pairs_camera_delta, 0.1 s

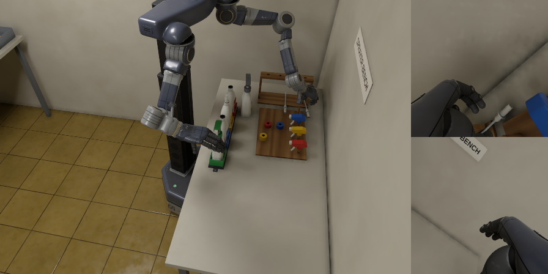R 12 42 1258, 44 68 59, 88 -20 -42, 96, tips 15 -12 123, 21 106 124, 4 106 125, -13 107 122, -28 104 102. L 559 -191 1883, 2 38 92, -100 0 3, 37, tips 15 -21 125, 24 -73 125, 6 -72 125, -10 -40 66, -21 -40 59. Base. Camera 1331, -3 -71 -71

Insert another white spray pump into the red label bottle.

R: position x=+0 y=+0 z=+0 ring ring_x=+0 ring_y=+0 ring_z=+0 | L: position x=+30 y=+11 z=+27 rotation rx=-0.3 ry=+0.4 rz=-0.1 grip=-1 thumb thumb_x=+0 thumb_y=+0 thumb_z=+0 index index_x=+0 index_y=+1 index_z=+0 middle middle_x=+0 middle_y=+0 middle_z=+0 ring ring_x=+0 ring_y=+0 ring_z=+0 little little_x=+0 little_y=+0 little_z=+0 | base forward=+0 left=+0 turn_left=+0.0
